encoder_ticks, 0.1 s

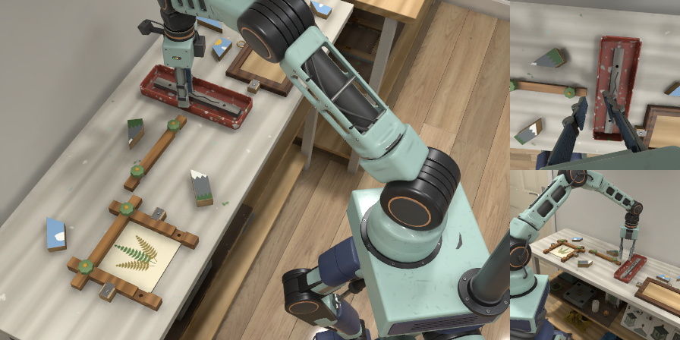R joints 37 49 -25 77 22 60 -52, 401 -466 875, 1 1 -100, -23 -97 -1, 37. Torso joints 318. Base. Camera 401 525 1930, -10 -58 -81, -99 14 2
2466,2604,1764,2918,2301,2726,1456,37,318,0,0,2048

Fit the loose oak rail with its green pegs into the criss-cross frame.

2458,2590,1788,2934,2277,2716,1381,37,318,0,0,2048
